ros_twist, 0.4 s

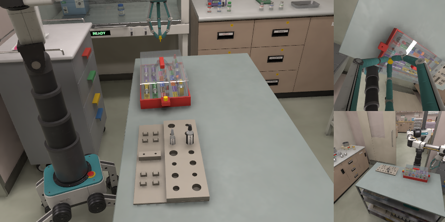R 534 23 173, -8 -24 -97, -26 -93 26, 10, tips 0 -9 200, 11 7 199, -11 7 199. Base. Camera 151 -1183 629, 26 78 -57, 94 -34 -4

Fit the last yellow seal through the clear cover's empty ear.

twist: {linear: {x: 0.002, y: 0.013, z: -0.177}, angular: {x: -0.03, y: 0.01, z: 0.00}}
gripper: {position: 0.000}
thumb: {thumb_x: 0.000, thumb_y: 0.000, thumb_z: 0.000}
index: {index_x: 0.000, index_y: 0.000, index_z: 0.000}
middle: {middle_x: 0.000, middle_y: 0.000, middle_z: 0.000}
cmd_vel: {linear: {x: 0.000, y: 0.000}, angular: {z: 0.000}}
